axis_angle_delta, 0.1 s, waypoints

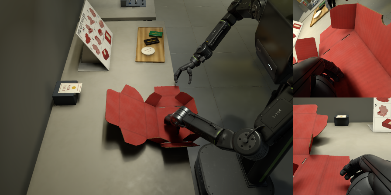R 371 -254 53, 14 64 -76, 97 -26 -4, 60, tips 13 3 104, 18 76 105, 4 76 105, -10 76 102, -24 77 91. L 457 40 18, -1 9 -100, -21 97 9, 61, tips 13 -3 104, 18 -76 105, 3 -77 105, -10 -76 102, -24 -77 91. Base. Camera 643 766 991, -5 -69 -72, -100 6 1

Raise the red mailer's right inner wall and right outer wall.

right position: -1.9 -1.8 -2.1; rotation: 0.58 -0.24 -0.77 8.9; gripper: 6.0; thumb: 0.0 0.0 0.0; index: 0.0 0.0 0.0; middle: 0.0 0.0 0.0; ring: 0.0 0.0 0.0; little: 0.0 0.0 0.0
left position: -0.2 0.5 -1.0; rotation: 0.77 0.59 0.25 2.0; gripper: 6.1; thumb: 0.0 -0.1 0.0; index: 0.0 0.0 0.0; middle: 0.0 0.1 0.3; ring: 0.0 0.1 0.0; little: 0.0 0.0 0.0
base: 0.0 0.0 0.0
